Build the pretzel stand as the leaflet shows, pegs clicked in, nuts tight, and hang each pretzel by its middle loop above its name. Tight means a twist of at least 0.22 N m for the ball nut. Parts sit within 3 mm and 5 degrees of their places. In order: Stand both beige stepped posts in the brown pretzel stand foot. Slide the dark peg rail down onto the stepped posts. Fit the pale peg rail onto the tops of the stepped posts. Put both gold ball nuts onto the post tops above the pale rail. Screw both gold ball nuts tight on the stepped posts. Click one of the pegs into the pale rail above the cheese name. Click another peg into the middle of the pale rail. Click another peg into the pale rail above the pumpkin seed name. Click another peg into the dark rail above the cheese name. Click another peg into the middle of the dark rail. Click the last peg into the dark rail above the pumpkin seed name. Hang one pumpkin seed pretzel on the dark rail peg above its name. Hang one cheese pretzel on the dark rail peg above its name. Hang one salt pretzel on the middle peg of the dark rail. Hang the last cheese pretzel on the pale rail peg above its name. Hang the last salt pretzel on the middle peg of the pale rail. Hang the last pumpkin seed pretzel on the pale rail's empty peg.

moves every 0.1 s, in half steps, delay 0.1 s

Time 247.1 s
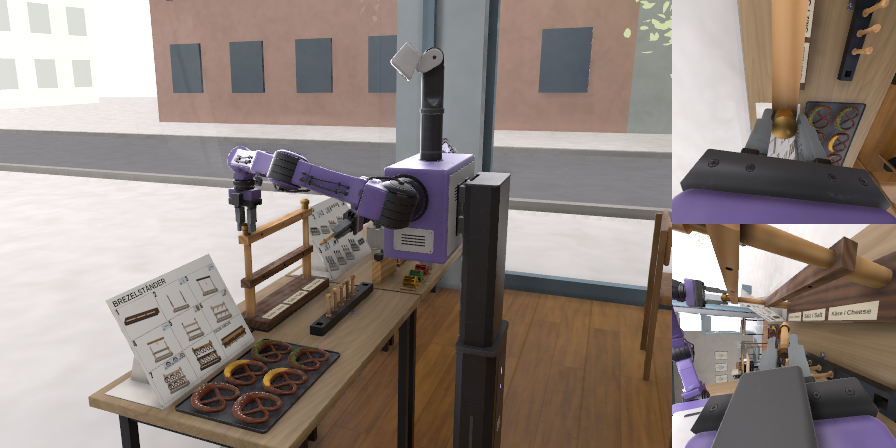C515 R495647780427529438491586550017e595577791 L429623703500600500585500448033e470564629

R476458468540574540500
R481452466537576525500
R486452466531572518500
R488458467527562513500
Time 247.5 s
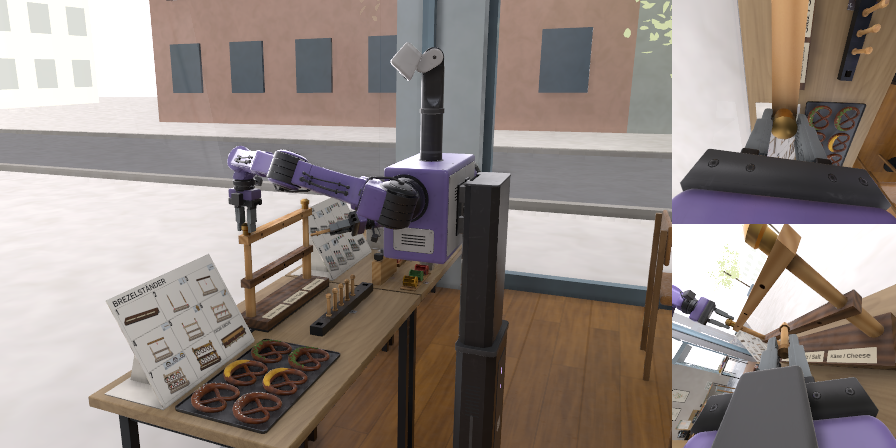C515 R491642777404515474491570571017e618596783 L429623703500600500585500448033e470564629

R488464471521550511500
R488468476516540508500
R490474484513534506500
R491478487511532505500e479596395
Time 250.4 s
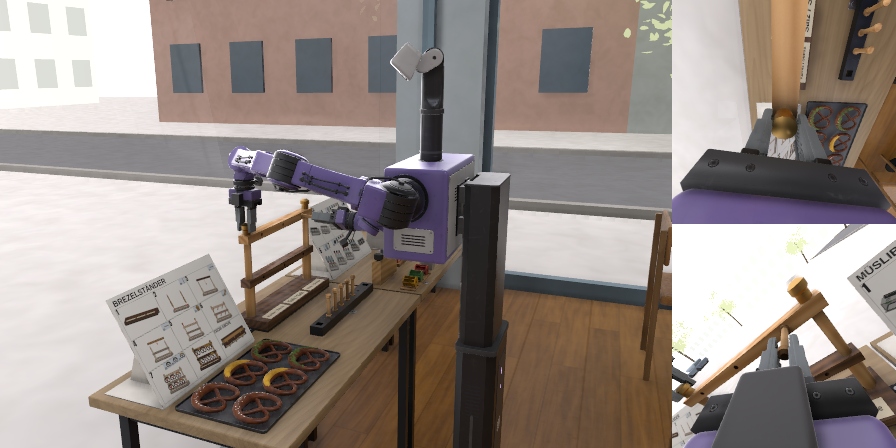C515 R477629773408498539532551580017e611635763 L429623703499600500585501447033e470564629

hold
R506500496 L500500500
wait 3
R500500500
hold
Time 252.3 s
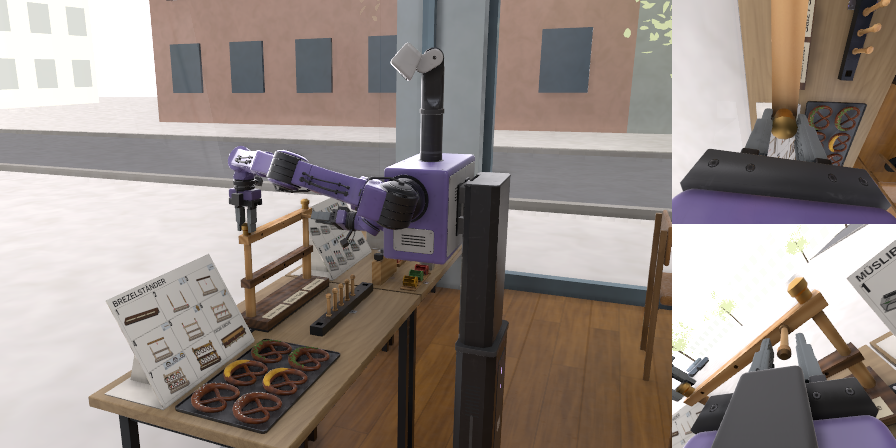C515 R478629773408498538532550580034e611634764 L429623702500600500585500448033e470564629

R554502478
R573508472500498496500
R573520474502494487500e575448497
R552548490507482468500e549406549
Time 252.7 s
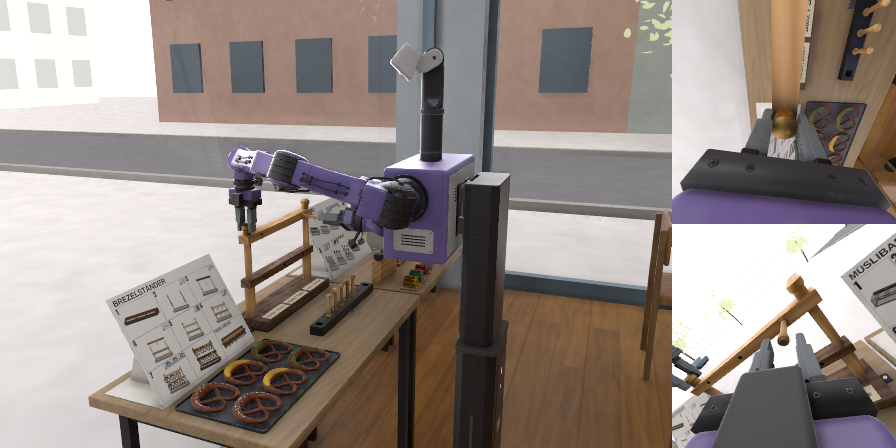C515 R486630770407499538532550580034e618631762 L429623702500600500585500448033e470564629

R527578505509470446500e512358600
R510602512512462428500e459310639
R505610507513458417506e417286638
R514604489513460412500e405318604
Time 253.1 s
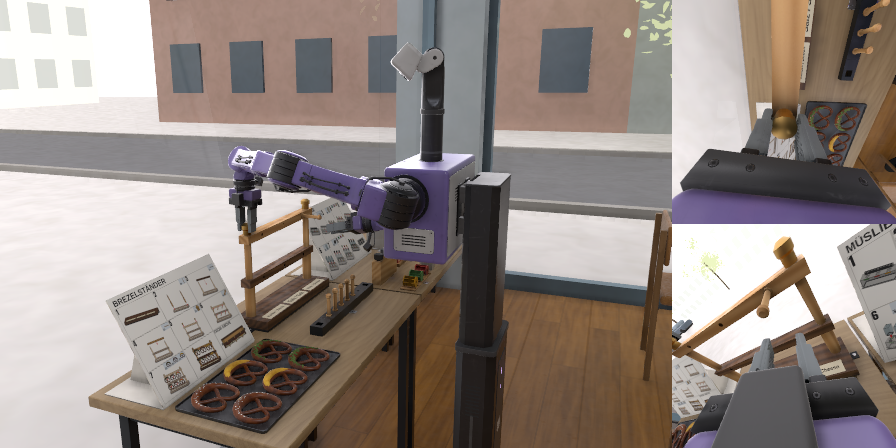C515 R491642770406525523531536588034e623612774 L429623702500600500585500448033e470564629

R526592466513462412500
R539582448511460411500
R551574438510458409500
R558564438509458406500
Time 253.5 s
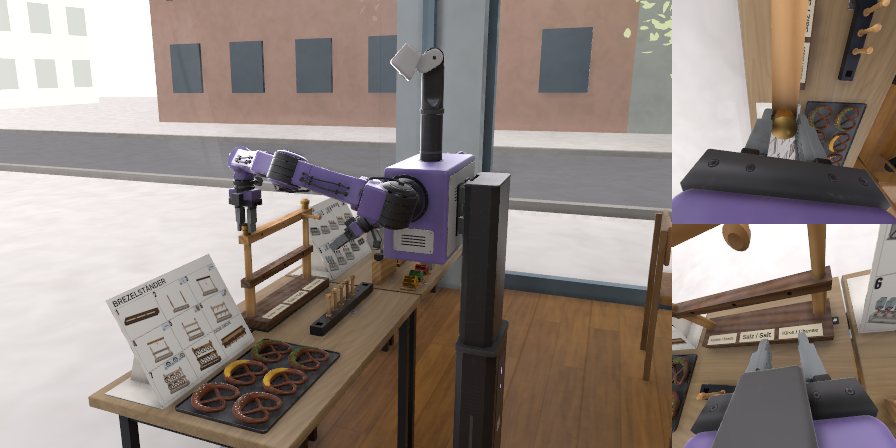C515 R495658766426566508523515596040e609587788 L429623703500600500585500448033e470564629

R563552438509458406500
R566544439509458406500
R565536441510458409500e314388460
R556538450507466423500
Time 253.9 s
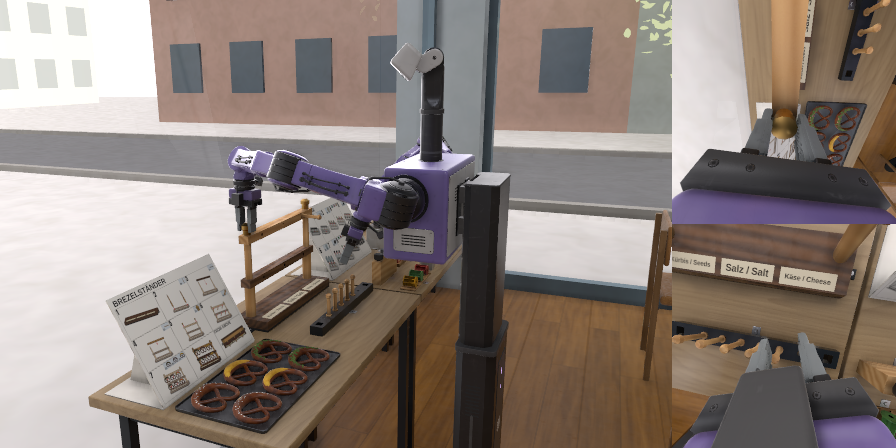C515 R505667755468595499503502600040e585567790 L429623703500600500585500448033e470564629

R541544463506474443500
R524536479504486466500
R512522490
hold
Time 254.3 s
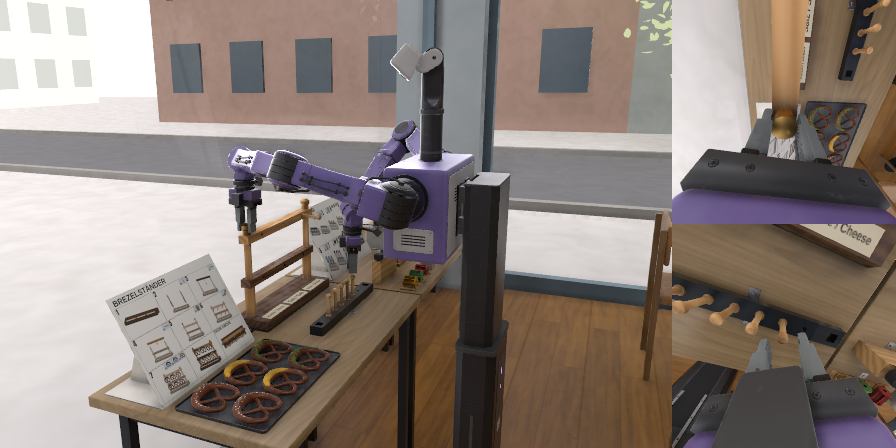C515 R511673749499600501489499599040e562559784 L429623703500600500585500448033e470564629

R502502501498500499500
hold
hold
hold
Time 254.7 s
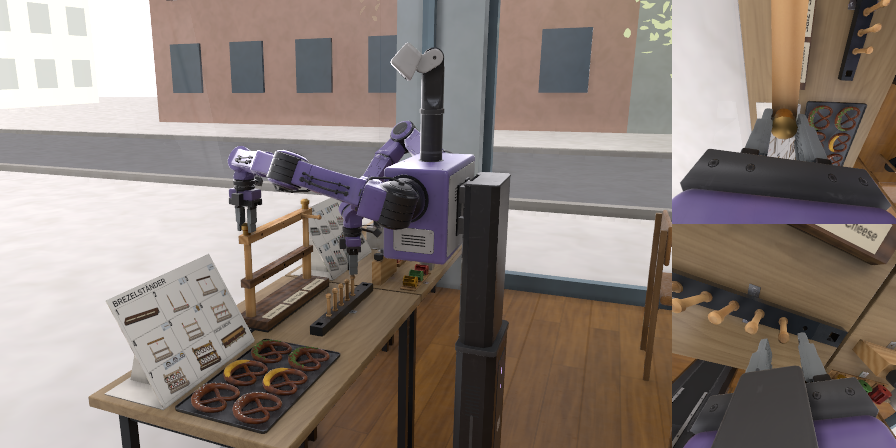C515 R512673749500600500489500599040e560559784 L429623703500600500585500448033e470564629

R500520500
R499540497
R499552497
R498550499
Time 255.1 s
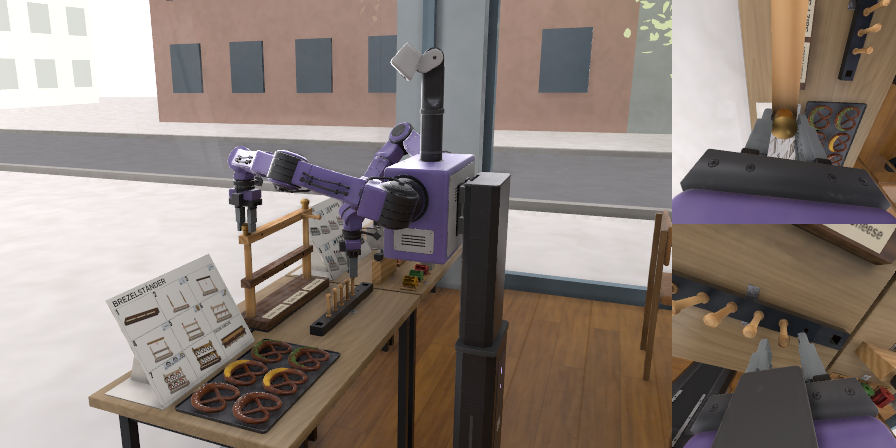C515 R512677749500600500489500599040e559561784 L429623703500600500585500448033e470564629

R500534500
R500518500
hold
hold
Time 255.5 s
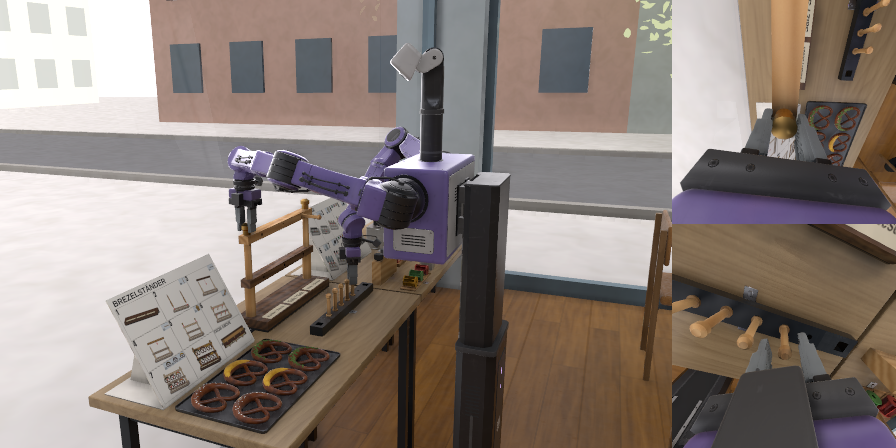C515 R511683749500600500489500599040e555565783 L429623703500600500585500448033e470564629

hold
R502500501500500500460
hold
hold
hold
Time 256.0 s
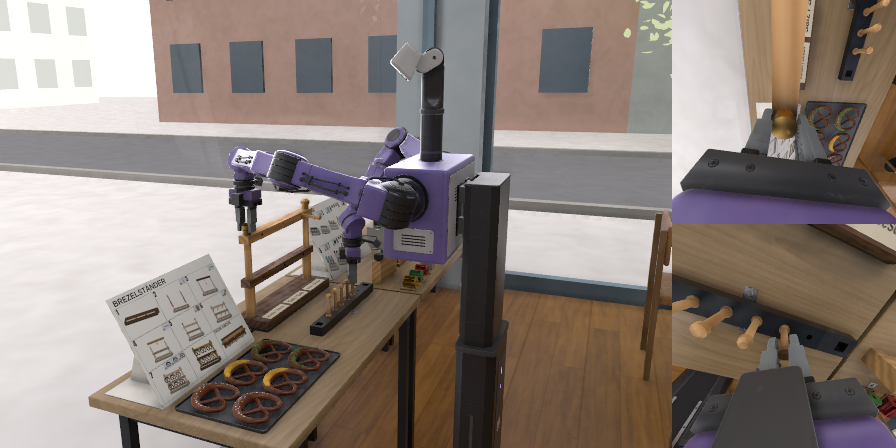C515 R511683749500600500489500599017e555565783 L429623703500600500585500448033e470564629

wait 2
R500476500
R499452502502498501500
R489426508508490506500
R477418515516476513500
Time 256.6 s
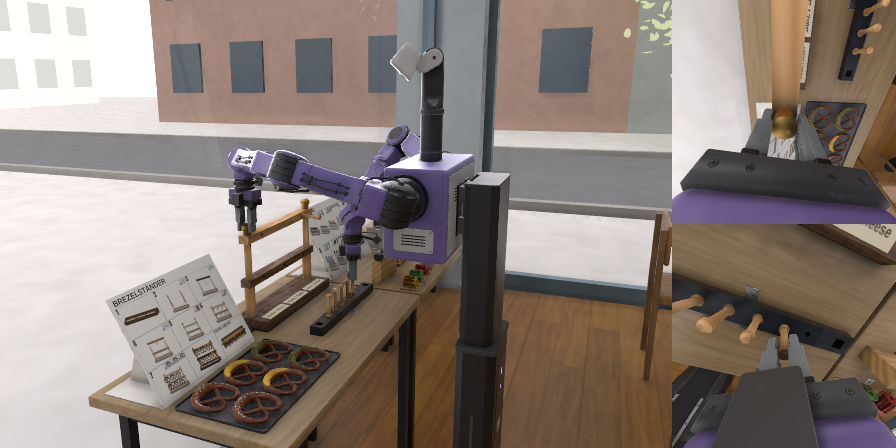C515 R511678749500600500488500599017e557563783 L429623703500600500585500448033e470564629

R455424527531460522500
R438438534543446531500
R426448537554436536500e472448461
R423452533559434539500e466458461
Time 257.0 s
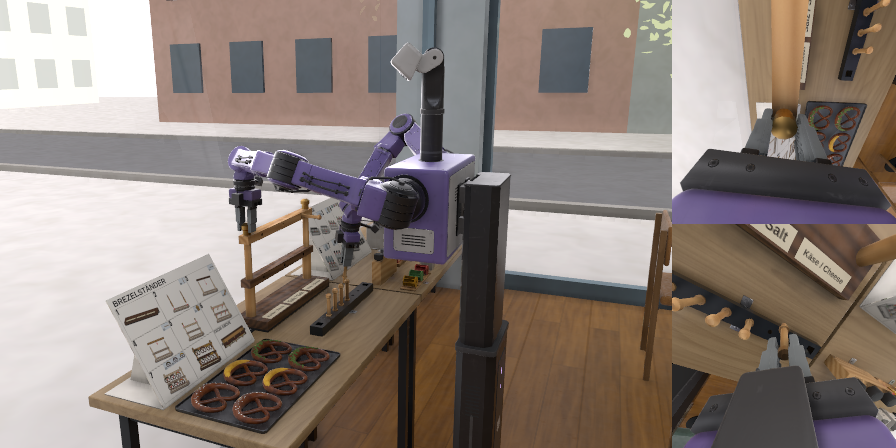C515 R504666753485598516468480592017e559553781 L429623703500600500585500448033e470564629

R423448524563436540500e461464458
R420444516564438541500e452470453
R419440506566440542500e442474446
R417436496567442540500e432478435
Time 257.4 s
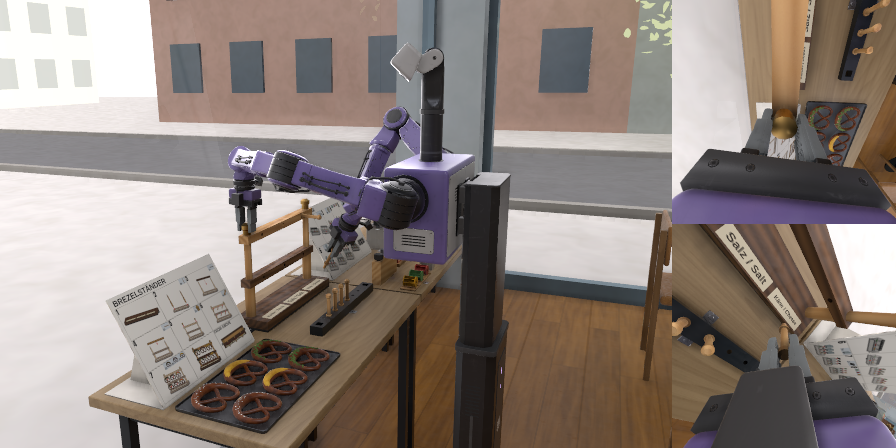C515 R492658758455581537447442562017e553547774 L429623703500600500585500448033e470564629

R422432481571446540500e417482416
R429428467573450541500
R446422448578456541500
R460418428578460541500
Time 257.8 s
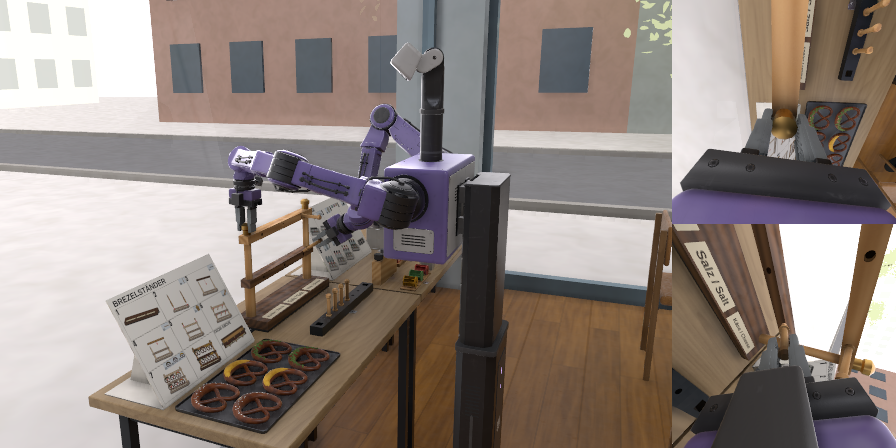C515 R479647755427551546451414517017e541543761 L429623703500600500585500448033e470564629

R475416416579464540500e409506307
R481420412576470536500e431516304
R479434431563476530500e456522343
R473452455546484523500e474522400
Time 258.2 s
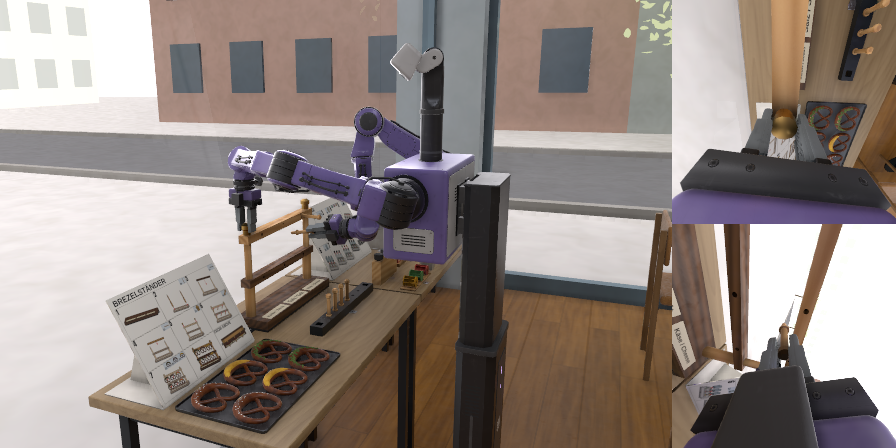C515 R474634742411513543471409469017e526543733 L429623703500600500585500448033e470564629

R477474479
hold
R496496500504500502500
hold
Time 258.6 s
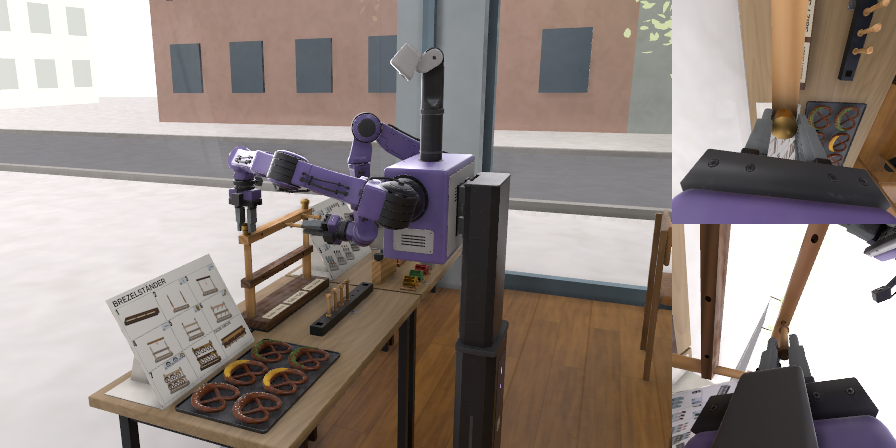C515 R471629738408500540480413454017e523545720 L429623703500600500585500448033e470564629

hold
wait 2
R495502502
R490504502
R483504507
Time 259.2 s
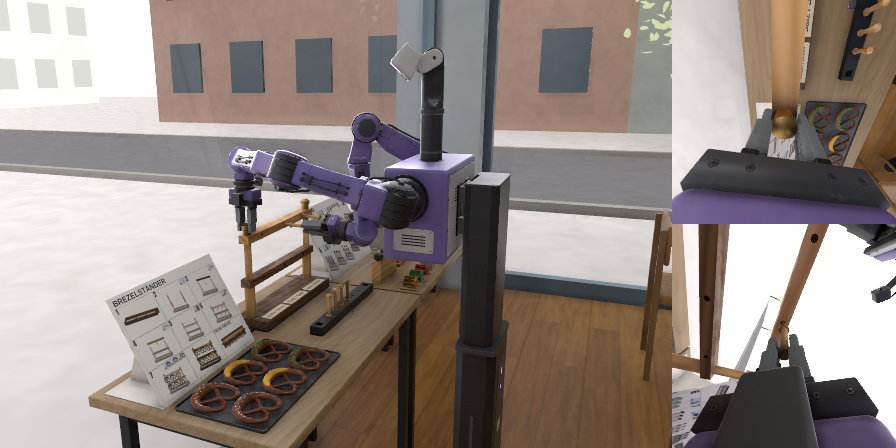C515 R470629738408500540480413454017e523545720 L429623703500600500585500448033e470564629

R477504511
R470502514
R468500515
R465500516
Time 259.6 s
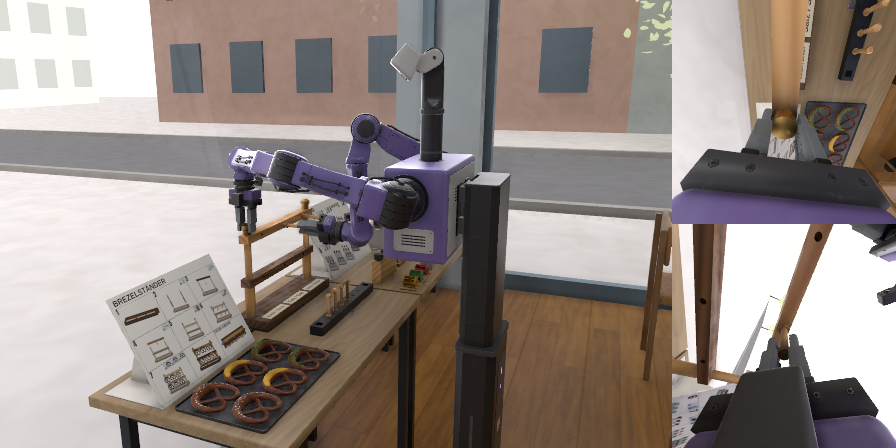C515 R467630740408500540480413454017e522546722 L429623703500600500585500448033e470564629

R462500517
R468500515e500502522
R479498510e500502518
R496498503e501500507
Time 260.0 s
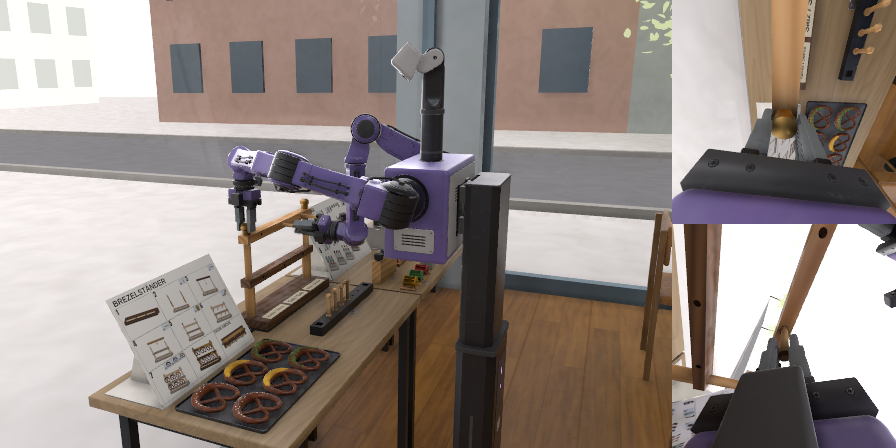C515 R463630742408500540480413454017e522546724 L428623703500600500585500448033e470564630

R508498497e501498498
R511500496
hold
hold
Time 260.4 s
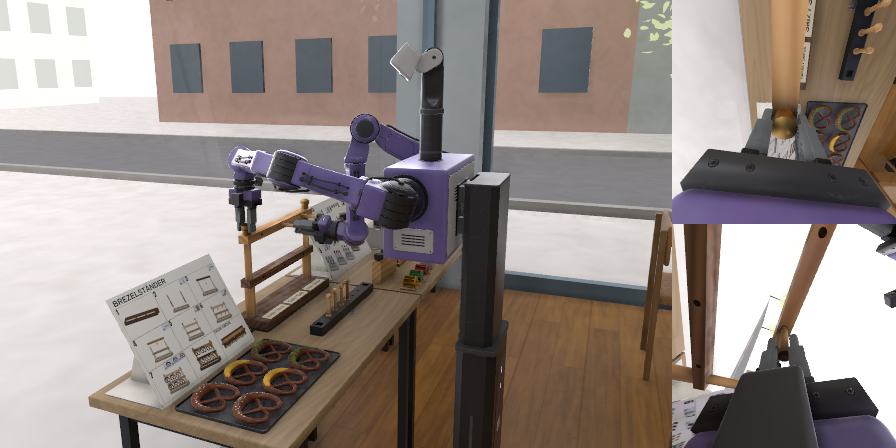C515 R463630741408500540480413454017e522546724 L429623703499600500585501448033e470564629

hold
hold
R500500500
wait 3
R502500501500500500517
hold
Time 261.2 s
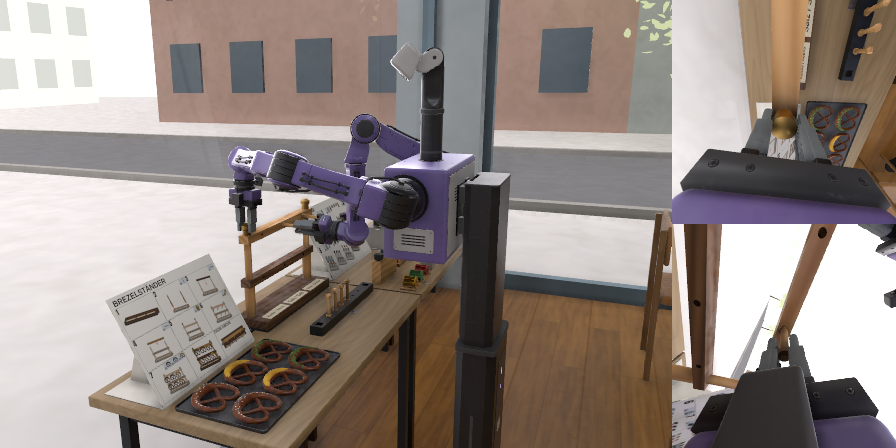C515 R464630741408500540480413454017e522546724 L429623703500600500585500448033e470564629

hold
hold
R511500496
R534500486
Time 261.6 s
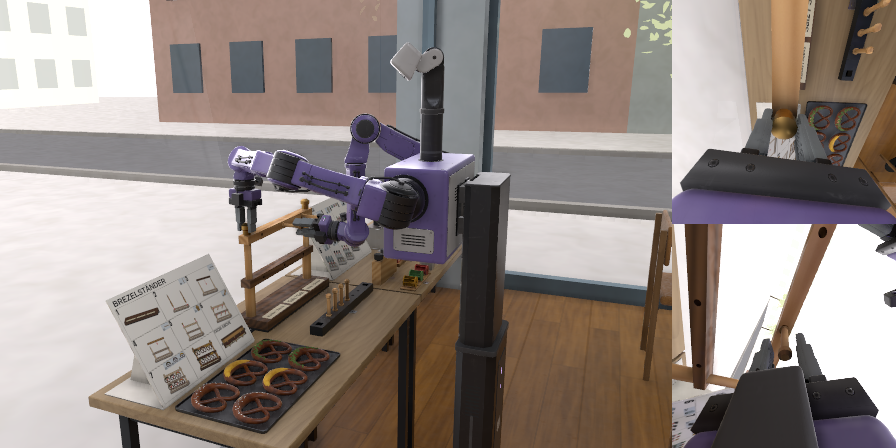C515 R464630741408500540480413454034e522546724 L429623703500600500585500448033e470564629

R559502476498502499500
R575508471493506496500
R574518477479514492500e504494509
R557538493461528485500e508496569
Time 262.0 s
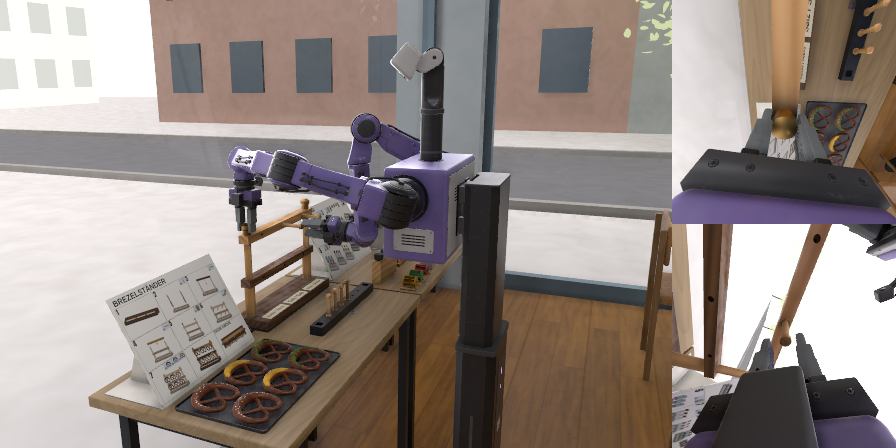C515 R473630738409502541479413456034e522546720 L429623703500600500585500448033e470564629

R540556509444542478500e514496601
R527570518432550475500e520498611
R528574521427554472506e529506620
R537572516425556471500
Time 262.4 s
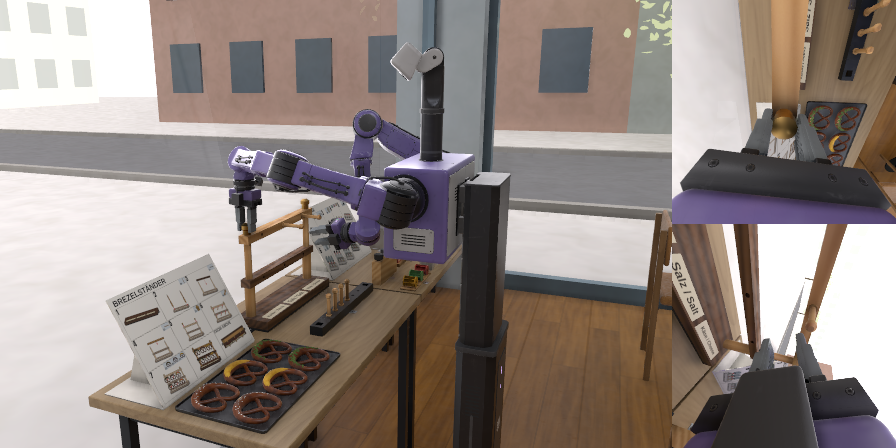C515 R480639739422526557462408491034e524545732 L429623703500600500585500448033e470564629

R553572511424556469500
R562570506424556469500
R566568502424556469500
R565566499426556469500
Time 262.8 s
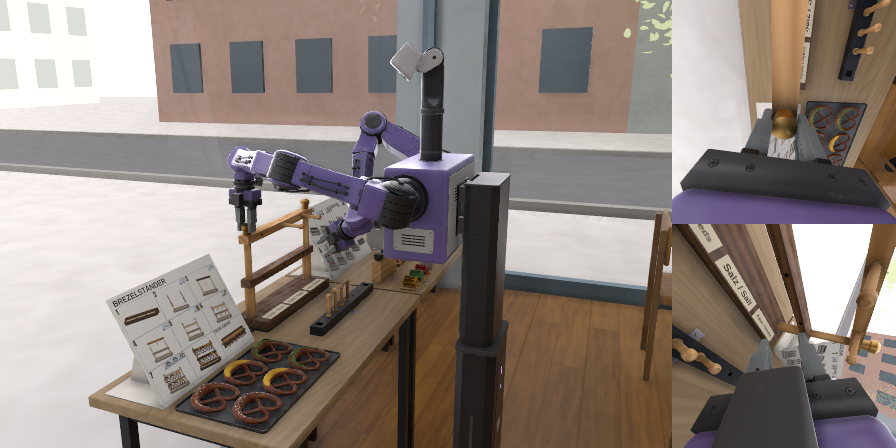C515 R488651740449563558453423542040e531549754 L429623703500600500585500448033e470564629

R562564497426556469500e584572623
R560560497426558469500
R556556495425558471500
R556554490425556471500
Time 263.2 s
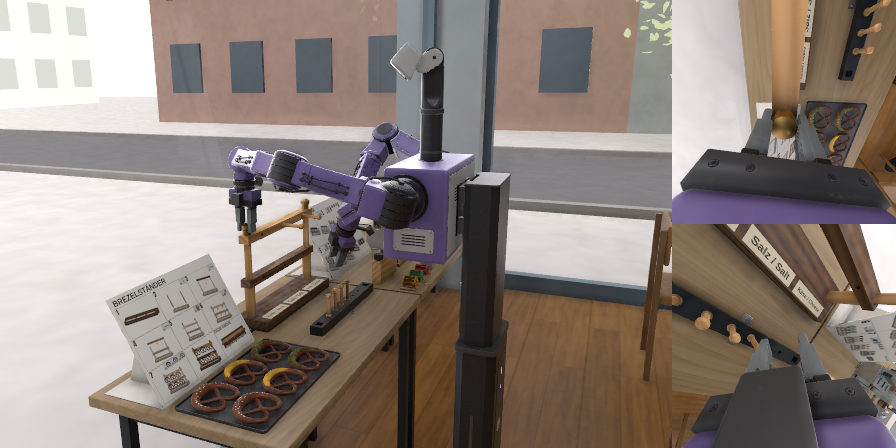C515 R498661740479590537463457582040e543560774 L429623703500600500585500448033e470564629

R550554489432552475500
R540556491447540480500
R525552495464526487500
R515536496
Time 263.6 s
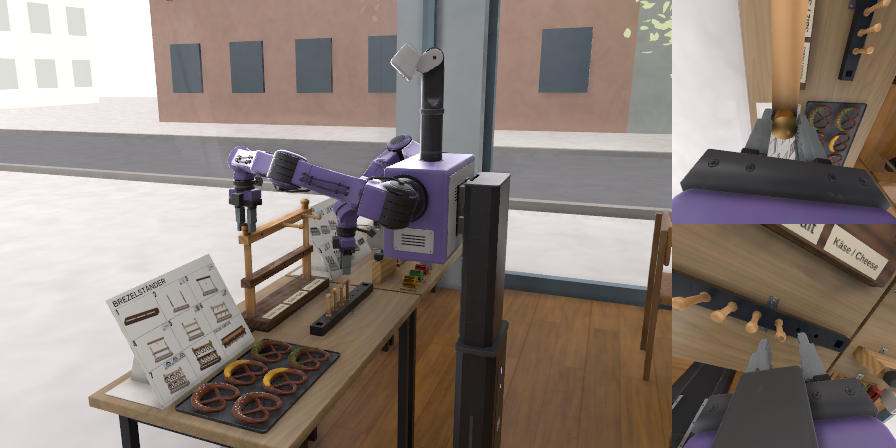C515 R506670738498600506485494599040e557571786 L429623703500600500585500448033e470564629

hold
R503504499498502499500
hold
hold
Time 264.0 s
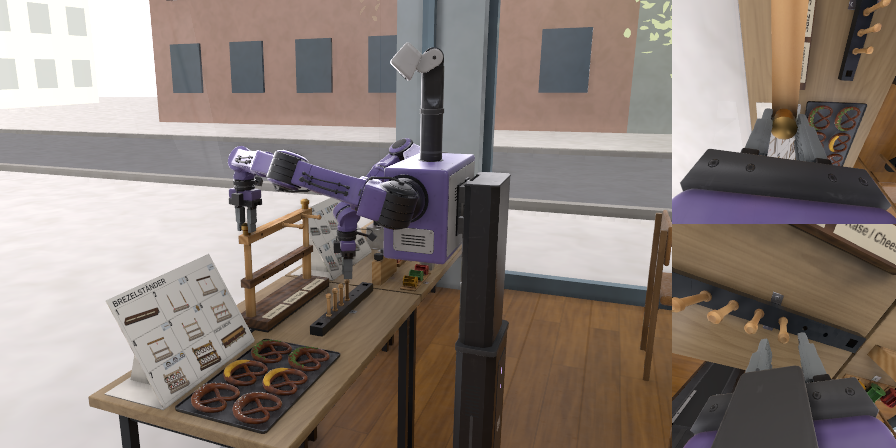C515 R507674738500600500489500599040e559575787 L429623703500600500585500448033e470564629

R498520499
R498540499
R499552497
R498550499
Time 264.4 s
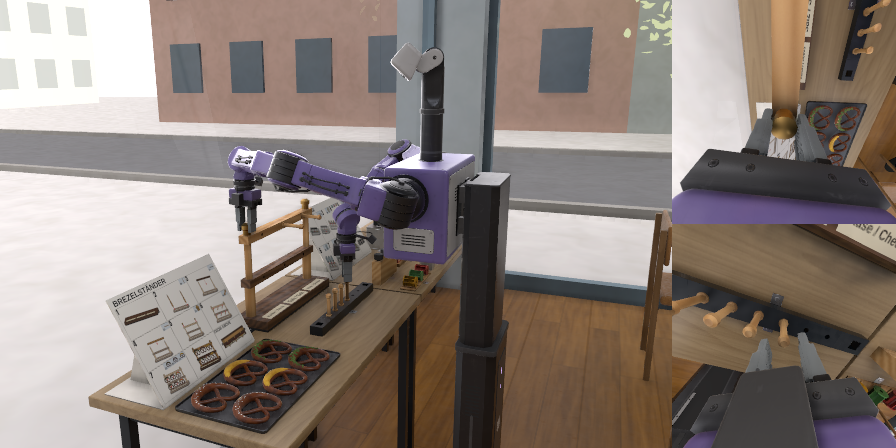C515 R507677738500600500489500599040e558576787 L429623703500600500585500448033e470564629

R500534500
R500518500
hold
hold
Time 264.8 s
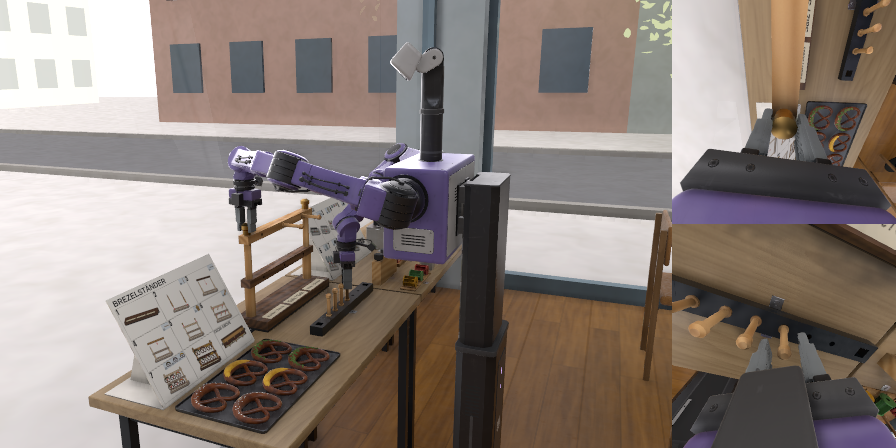C515 R507683738500600500489500599040e555579786 L429623703500600500585500448033e470564629

hold
R500500500500500500460
hold
hold
hold
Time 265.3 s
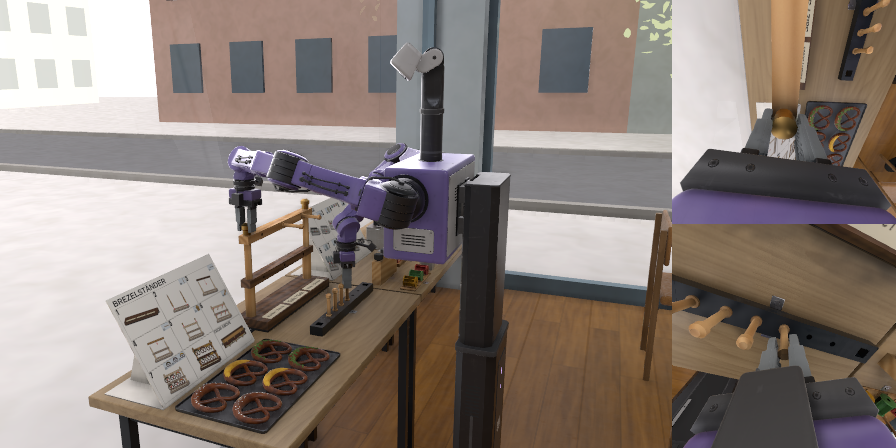C515 R507683738500600500489500599017e555579786 L429623703500600500585500448033e470564629

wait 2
R500474500
R498450499501500503500e522478509
R485426495505500512500e523470507
R467416486512498526500
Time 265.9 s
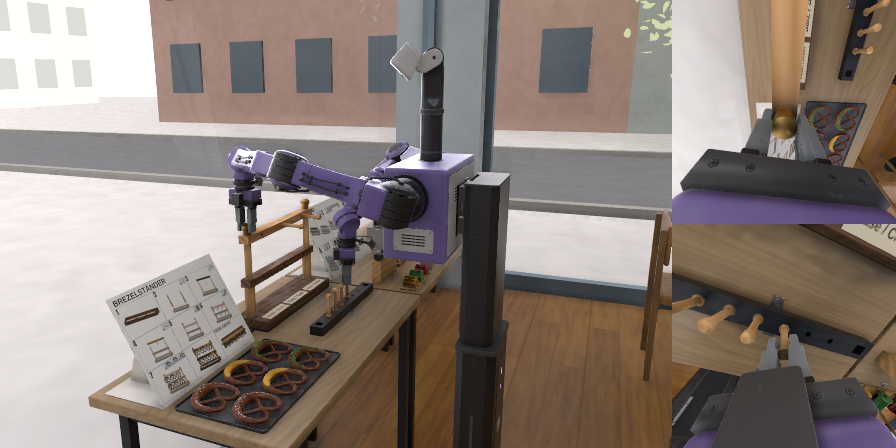C515 R506678737499600500489500599017e556578786 L429623703500600500585500448033e470564629

R437422470523498547500
R408428456530496569500
R390428443536496583500e424474460
R383420434536494592500e404480438
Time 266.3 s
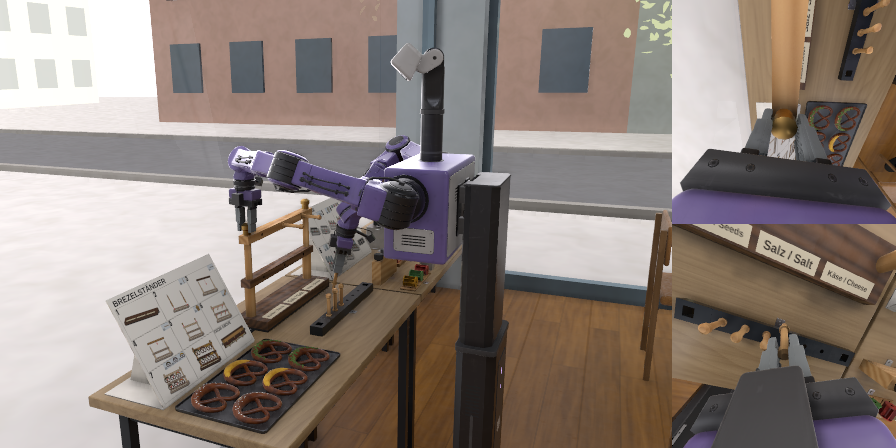C515 R496666733473595513490483598017e555572785 L429623703500600500585500448033e470564629

R384410428537494595500e389478422
R387402426536496597500e379474397
R395394420536498597500e373468365
R404392416536498597500
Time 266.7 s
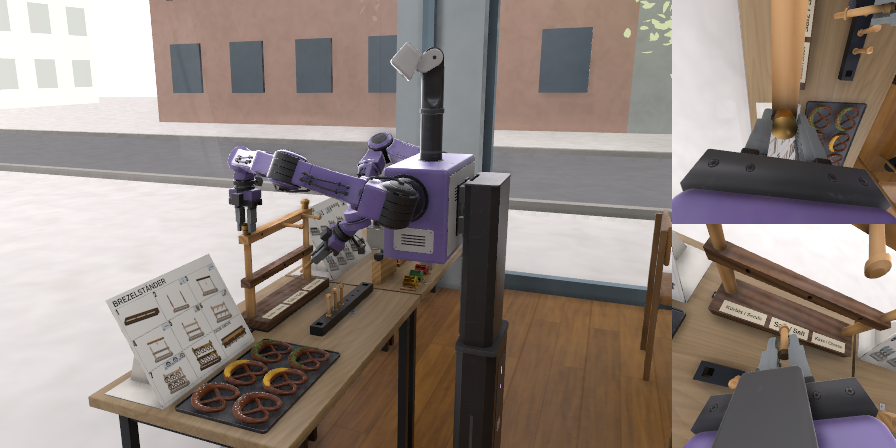C515 R477651722430565530503460592017e539568774 L429623703500600500585500448033e470564629

R416392413536500594500
R427400418533502586500
R438420442525502566500
R445446468516502544500
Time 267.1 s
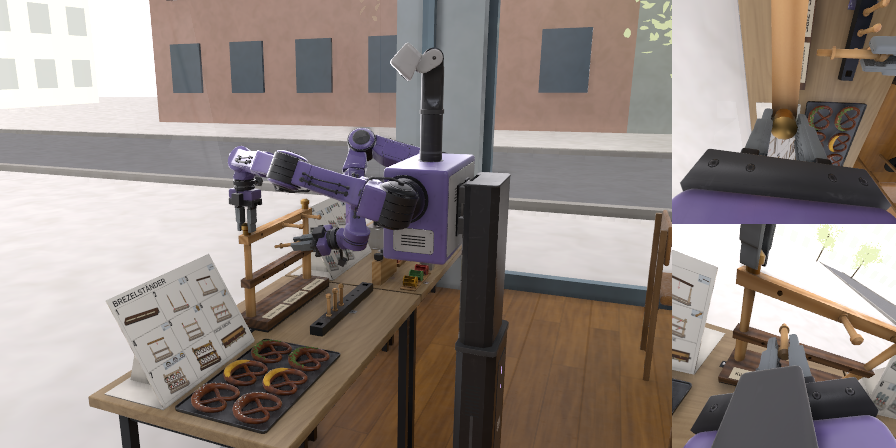C515 R463635709409515538526450582017e520562745 L429623703500600500585500448033e470564629

R462472490509502522500
R479488498 L500500500
hold
hold
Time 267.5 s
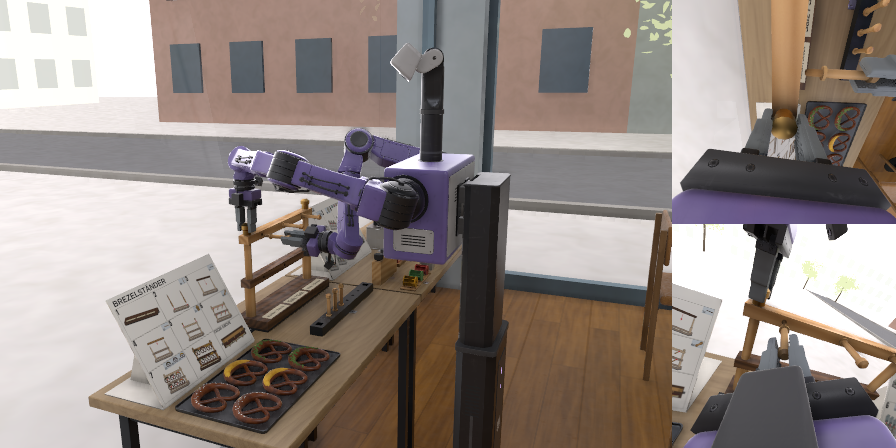C515 R457629706408500540534450579017e517561732 L429623703500600500585500448033e470564629

hold
R497498501501498503500
R491498504e499506506
R483498507e500508513
R476500512e501510521
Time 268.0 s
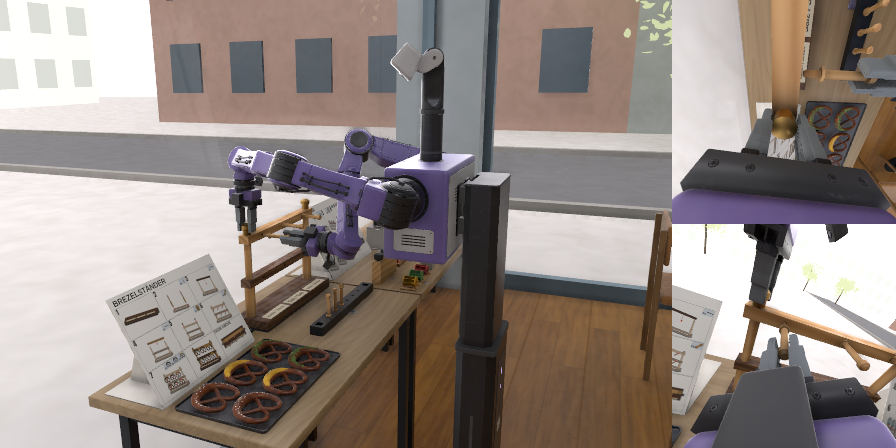C515 R456629707408499539534450579017e517561732 L429623702500600500585500448033e470564629

R470500514e501512521
R465500516e501512521
R462500517e501512521
R462500517e503510521
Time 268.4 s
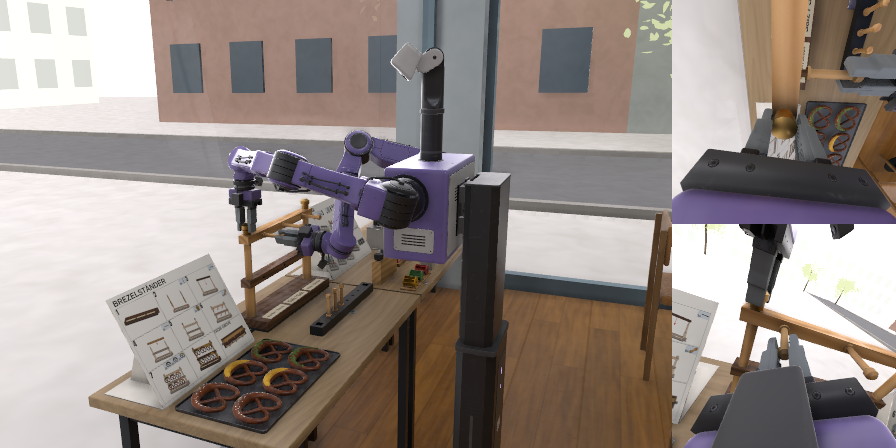C515 R451629709408499539534450580017e517563735 L429623703500600500585500448033e470564629

R468498515e502512519 L502500501
R480498508 L503500499
R495498502502500501500
R505498498
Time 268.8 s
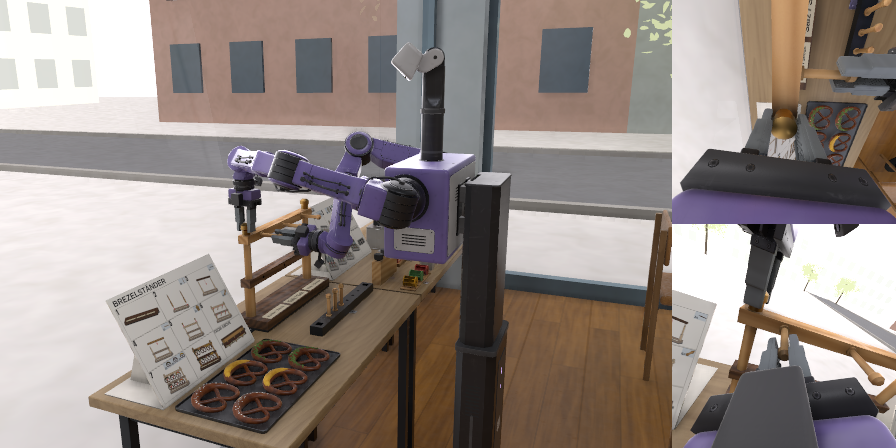C515 R449629710408499539534450580017e517564737 L428623703500600500585500448033e470564630

R506498496
R506498496
R505500498 L502500501
R505500498
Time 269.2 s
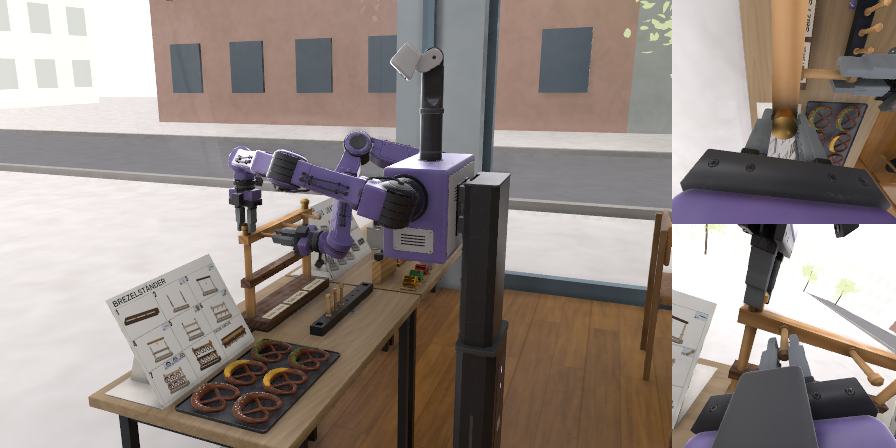C515 R450629709408499539534450579017e517563736 L429623703499600500585501448033e470564629

hold
hold
R500500500
hold
hold
hold
R502500501500500500517
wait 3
